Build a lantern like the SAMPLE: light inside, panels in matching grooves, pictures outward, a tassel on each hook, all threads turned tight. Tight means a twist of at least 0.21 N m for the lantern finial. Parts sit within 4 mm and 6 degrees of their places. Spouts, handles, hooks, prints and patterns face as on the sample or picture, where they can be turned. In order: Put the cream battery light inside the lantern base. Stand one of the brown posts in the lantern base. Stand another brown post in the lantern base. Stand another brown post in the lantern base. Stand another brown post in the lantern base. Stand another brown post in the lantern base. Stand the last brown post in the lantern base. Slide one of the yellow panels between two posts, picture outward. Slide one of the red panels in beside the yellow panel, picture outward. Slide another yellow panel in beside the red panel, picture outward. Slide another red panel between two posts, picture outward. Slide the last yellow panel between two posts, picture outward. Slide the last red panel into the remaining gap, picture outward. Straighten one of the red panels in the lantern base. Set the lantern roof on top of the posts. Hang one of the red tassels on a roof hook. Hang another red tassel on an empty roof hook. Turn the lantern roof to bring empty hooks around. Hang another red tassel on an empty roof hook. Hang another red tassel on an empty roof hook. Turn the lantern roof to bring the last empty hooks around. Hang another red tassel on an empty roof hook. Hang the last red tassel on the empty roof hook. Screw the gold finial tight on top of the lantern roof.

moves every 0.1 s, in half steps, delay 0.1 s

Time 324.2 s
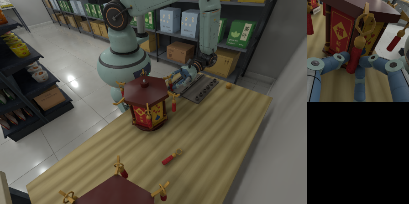C544 R517611392419527448453523585020t500474647i512507643m490510647e546510426

Rt500499500i509505504m488503500
Rt500503500m494501500
R511496504t500504500
R531492516500502498500i502501501m500499500
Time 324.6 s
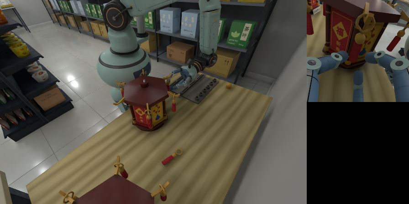C544 R517611393419527448453523585034t500474647i520512646m478513646e546510426

R541496514499508492500
R535506501496518484500
R527520478490532473500
R522532456486544462500
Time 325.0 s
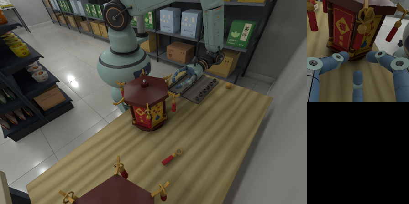C544 R525612393416535458469532590034t500475647i521512647m478513646e545510423

R522536440483552454500
R524534432479554455500
R527530423477556455500
R526526415477556457500
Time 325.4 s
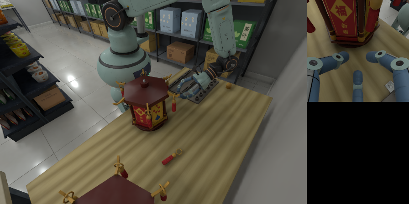C544 R530621379421559485520547586034t500475647i521512647m478512646e539508405

R523520410476556459500
R520516402474556461500
R515510399472558462500
R507506398472560464500
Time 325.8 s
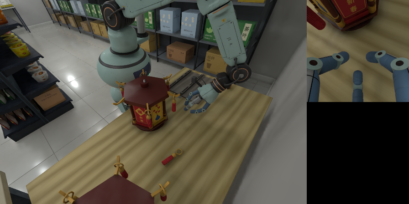C544 R535625359440580503567549556034t500475647i521512647m478512646e529507389

R496504402475560467500
R484504405475562469500
R474502409476564471500
R465502414478566473500
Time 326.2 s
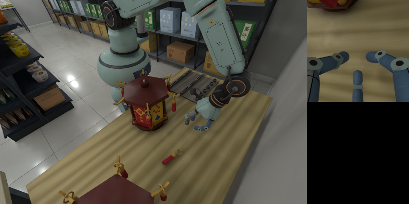C544 R533626338463592510593536509034t500475647i521512647m478512646e517505377

R456502422478568477500
R449502429481568479500
R444502434481568481500
R438502434481570481500
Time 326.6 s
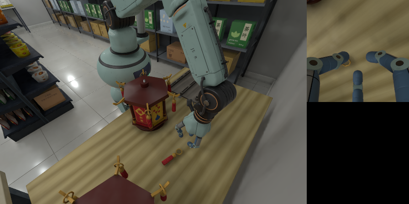C544 R523627321485598509588518456034t500475647i521512647m478512646e503502368

R436498439483564482500
R440496446486558486500
R451502459488546490500
R470512476493528493500
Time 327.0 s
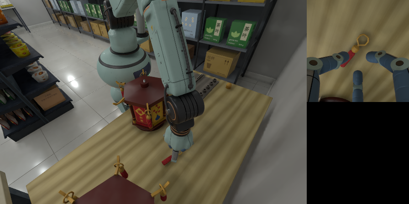C544 R510627310498600502562503421034t500475647i521512647m478512646e492499363

R486514488495512497500
hold
hold
hold
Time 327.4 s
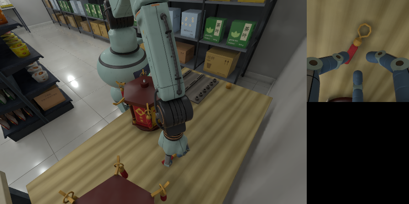C544 R509628308500600500557500418034t500475647i521512647m478512646e490500362

hold
hold
hold
hold
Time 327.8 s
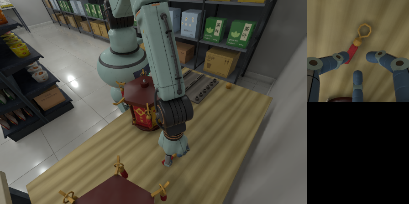C544 R509628308500600500557500418034t500475647i521512647m478512646e490500362

hold
hold
hold
hold
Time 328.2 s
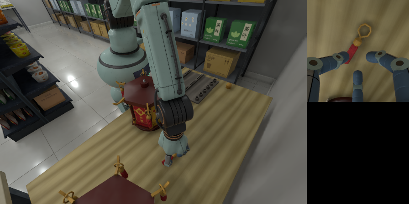C544 R509628308500600500558500418034t500475647i521512647m478512646e490500362

hold
hold
hold
hold
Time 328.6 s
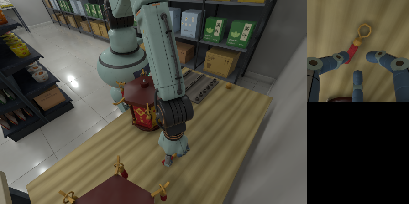C544 R509628308500600500558500418034t500475647i521512647m478512646e490500362

hold
hold
hold
hold
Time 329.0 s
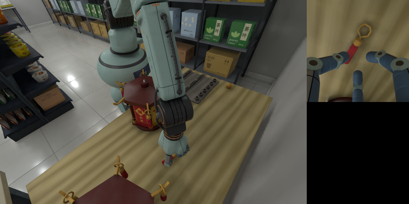C544 R509628308500600500558500418034t500475647i521512647m478512646e490500362

hold
hold
hold
hold
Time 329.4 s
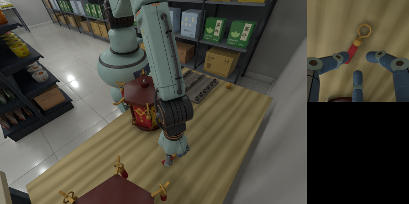C544 R509628308500600500558500418034t500475647i521512647m478512646e490500362

hold
hold
hold
hold
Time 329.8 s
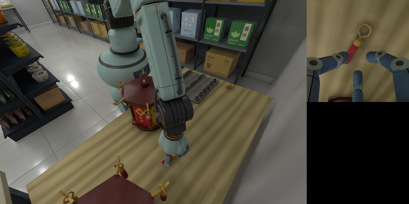C544 R509628308500600500558500418034t500475647i521512647m478512646e490500362

hold
hold
hold
hold
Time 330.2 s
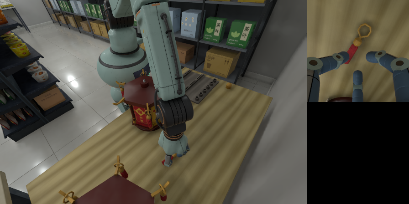C544 R509628308500600500558500418034t500475647i521512647m478512646e490500362

R490516499
R482530501500502500500
R484534500
R492534499
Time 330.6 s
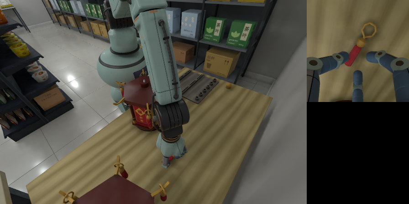C544 R506634308500600500557500418034t500475647i521512647m478512646e490503360

R498532498
R498530500
R500516500
hold
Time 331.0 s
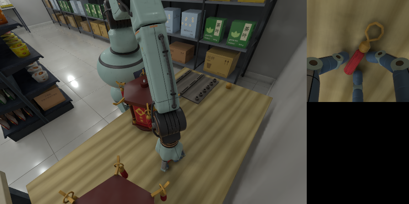C544 R505639308500600500557500418034t500475647i521512647m478512646e490507359

hold
Ri501501500
Rt500505500i496498500m504498500
hold
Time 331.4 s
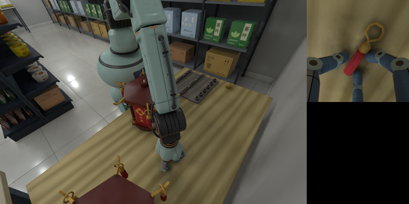C544 R506639308500600500557500418033t500475647i521512647m479512646e490507359

Rt500505500m504498500
Rt500505500i495497500m504498500
Rt500505500m504498500
Rt500501500i495497500m504497500
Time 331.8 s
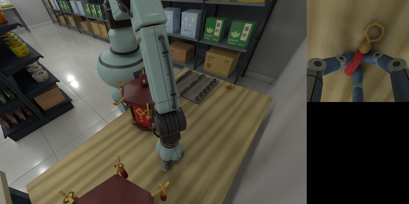C544 R506639308500600500557500418023t500481647i517510647m483510647e490507359

Rt500500499i500500499m505497499
Rm506496499
hold
Rm505497500
R500502502m506496499
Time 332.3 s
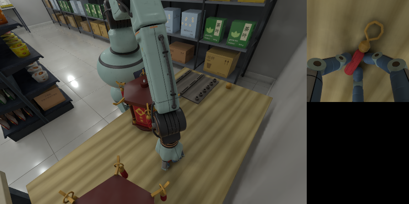C544 R505639308500600500557500418022t500479647i517510646m485509647e490507359

Rm506496499
Rm507495498
Rm507495498
Rt500501499m507495498
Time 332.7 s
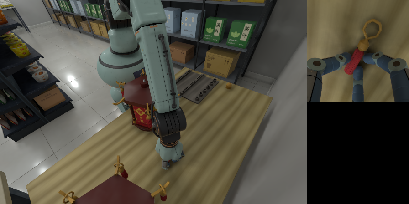C544 R505639308500600500557500418022t500478647i517510646m487508648e490507359

Rm507495498
Rm508495498
Rt500502499
Rt500504499i498499500m506496497
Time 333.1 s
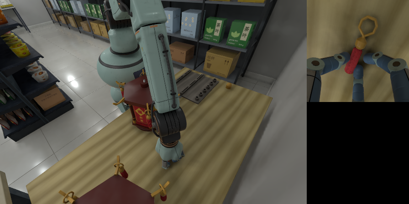C544 R505639308500600500557500418021t500476647i517510646m490507649e490507359

Rt500508497i493496497m510493493
Rt500513495i488493494m515490490
Rt500513494i488493493m515489489
R500498500t500513495i492495496m513488491
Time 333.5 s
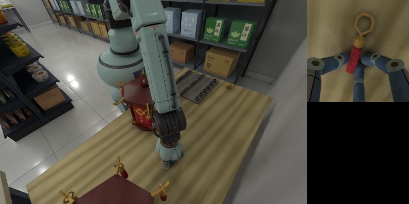C544 R506639308500600500557500418012t500478647i509505643m494508646e490507359

R498478498i496498498
R493452497
R483426492502500498500
R470412490506502497500
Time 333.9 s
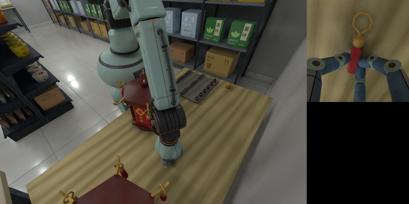C544 R505632308500600500557500418011t500478647i508505642m495508646e488500361

R453414495512504496500
R440428505517504493500
R426450519527504490500
R416468533538504484500
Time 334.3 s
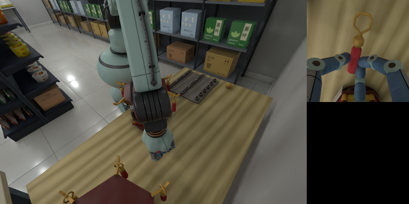C544 R493615308505599510555506417011t500478647i508505642m495508646e477491362

R413470541543506475500
R412462545545506465500
R416446545542504453500
R419436542536504444500
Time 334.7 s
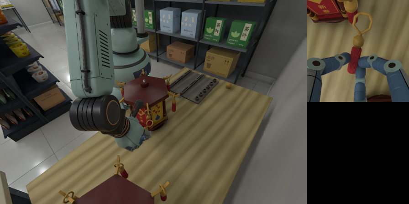C544 R475606318526588539555520419011t500478647i508505642m495508646e459493358

R423440538529504437500
R423456538527502435500
R425488539525502438500
R429518541522502444500m510486491
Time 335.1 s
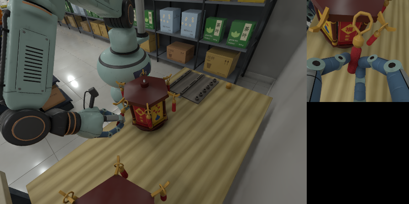C544 R459594327561558554560510421011t500478647i508505642m495508646e437504356

R439530539517502453500
R457530535513502464500
R482528529509502478500
R501524522504502489500
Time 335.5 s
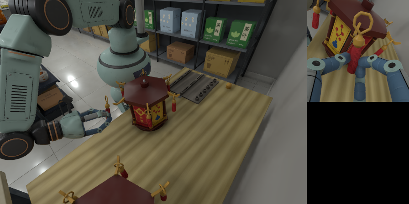C544 R448599335577529558560500420011t500478647i508505642m495508646e426520355

R508512511
hold
hold
hold
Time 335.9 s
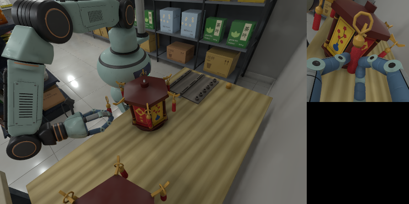C544 R449601337578526558560499420011t500478647i508505642m495508646e426521354

hold
R500508500509496509500
R500514502517494520500
R500516502522494523500
R498516502524496525500
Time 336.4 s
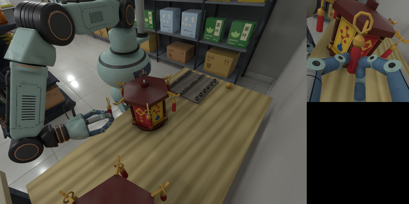C544 R449603338572528563562515423011t500478647i508505642m495508646e428523353

R503520504522496523500
R507520505517496518500
R511518508509496509500
R514518512503498504500
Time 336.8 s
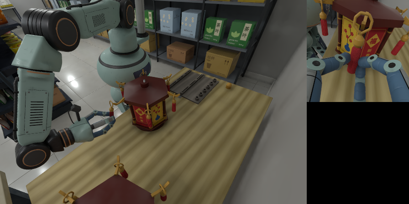C544 R450607339567529569561532427011t500478647i508505642m495508646e430527352

R516518514
R516516512
R511514508
R509510507
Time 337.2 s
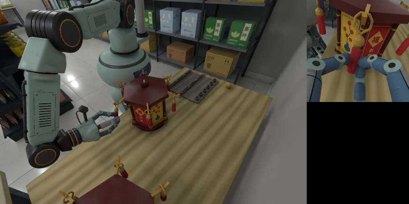C544 R453611342567529569561533427011t500478647i508505642m495508646e432527352

R505506503
Ri497498499m510485492
hold
hold
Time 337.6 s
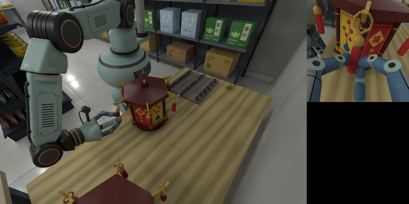C544 R454612342567529569561532427011t500478647i508504643m495508646e432527351

R498500500498510498500
R496498503497522496500
R496498503495526497500
R496498503496522499500
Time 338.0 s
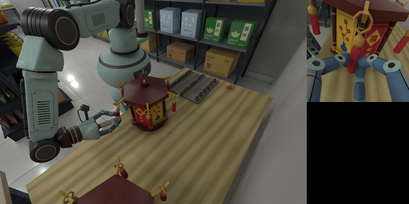C544 R453612342575529559552530420011t500478647i508504643m495508647e428524353

R498500500498512498500
R500502500
hold
Rt500513494m509485491
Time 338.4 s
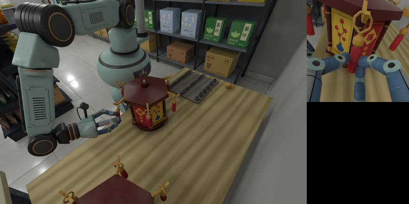C544 R453612342578529555548529417011t500478647i508504643m495508647e426523354

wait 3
Rt500510496i498499499m507489494
Rt500503499i499500500m502496498
Rt500499500i501501500m499500500
Rt500497500i503502500m497501500
Rt500496499i505503500m496502499
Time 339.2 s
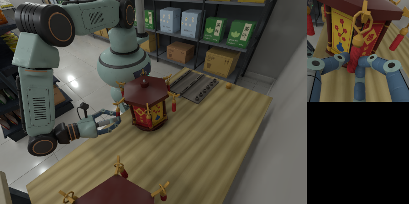C544 R453612342578529555548529417014t500476647i509505643m494508647e426523354

Rt500487499i515509502m477510499
Ri515509503m478509500
Rt500495500m483506501
Rt500503500i507504502m494501500
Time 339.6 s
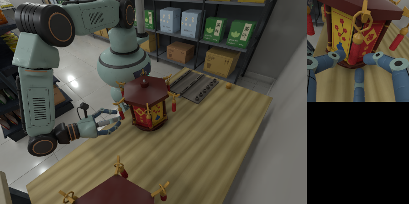C544 R453612342578529555548529417044t500464646i522512645m476516646e426523354

Rt500505500m499499500
hold
hold
R498500498
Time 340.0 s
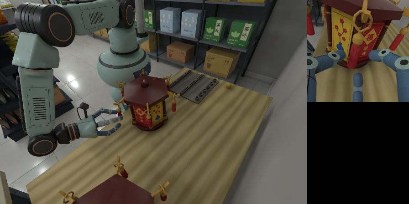C544 R453612342578529555548529417046t500469647i526515646m473516646e426523354

R482494487
R470484472498498500500
R485472466490492503500
R513460466482484505500
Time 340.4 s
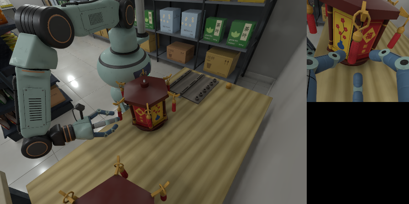C544 R449609338578530555548528417046t500469647i526515646m473516646e426523354

R547446465473474508500
R573432461463466510500
R586424465457460508500
R591424472456458506500
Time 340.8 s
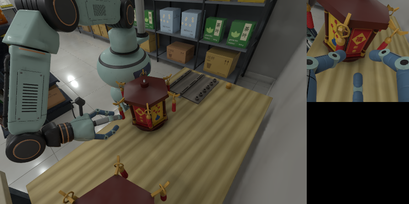C544 R460597330562548561565512425046t500469647i526515646m473516646e442506354

R598430479458456504500
R605442487460454502500
R615462497462450500500
R620482507463446497500
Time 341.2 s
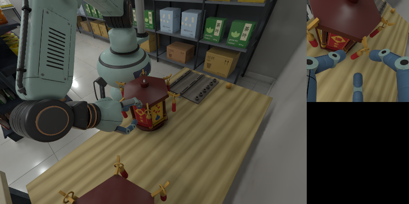C544 R482584326539570560587494451046t500469647i526515646m473516646e463489361

R621502512467444495500
R618520519473446494500
R613534526477446495500
R610542530479448495500
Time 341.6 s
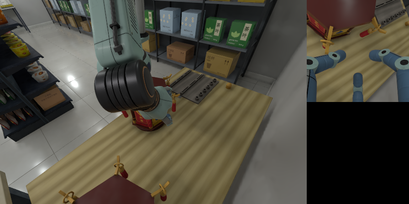C544 R508586329517582554598483494046t500469647i526515646m473516646e483487366

R607546537481448493500
R603546541483448492500
R602546548485448492500
R603544552484448490500
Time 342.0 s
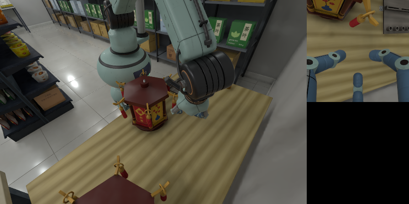C544 R531596337501589546591481536046t500469647i526515646m473516646e500490372

R599542556484448490500
R598540560486448490500
R594536565486448490500
R593534569486450490500
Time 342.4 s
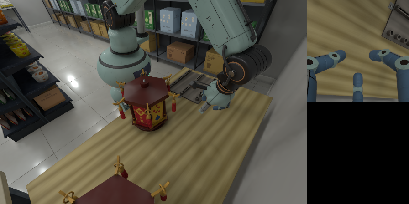C544 R552605350490593535568481570046t500469647i526515646m473516646e515494381

R590534576488450488500
R584532577490450487500
R581528581490450489500
R582528587490448489500
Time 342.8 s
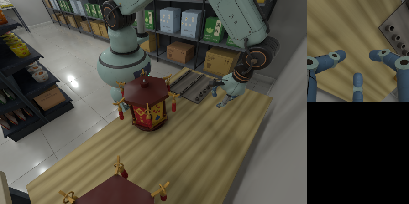C544 R572613366487597522534484593046t500469647i526515646m473516646e527497394

R576526588490450487500
R572524590492452487500
R569522597492452487500
R564522602492452487500
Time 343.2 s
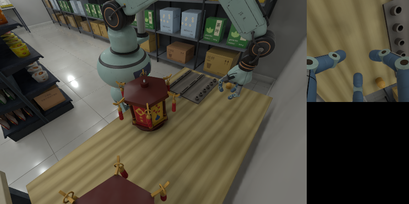C544 R589618385489599510496489599046t500469647i526515646m473516646e536500407

R558522605494452487500
R554518603494454489500
R547514596494458489500
R539514587497462490500
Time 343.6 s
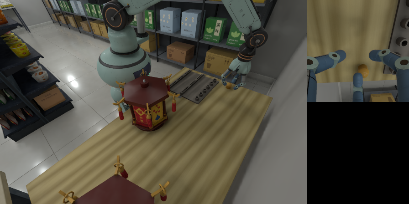C544 R602623408495600502460496592046t500469647i526515646m473516646e542502422

R525518563497474492500
R513520536499486494500
R506512513
R502504502500498500500
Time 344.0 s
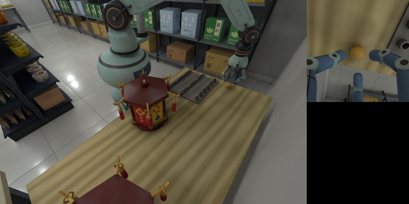C544 R607626420500600500445500583046t500469647i526515646m473516646e544504427

R500500500
hold
hold
hold
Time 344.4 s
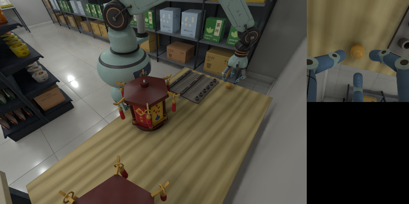C544 R607627420500600500444500583046t500469647i526515646m473516646e544504428

R498500498
hold
hold
hold
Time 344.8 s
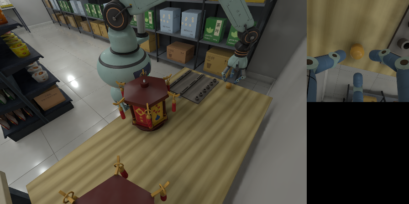C544 R606627420500600500444500583046t500469647i526515646m473516646e544504427

hold
hold
hold
hold
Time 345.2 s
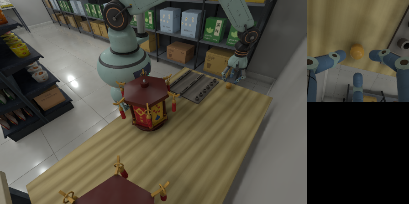C544 R606627420500600500444500583046t500469647i526515646m473516646e544504427

hold
R502516500
R502530500
R502538500
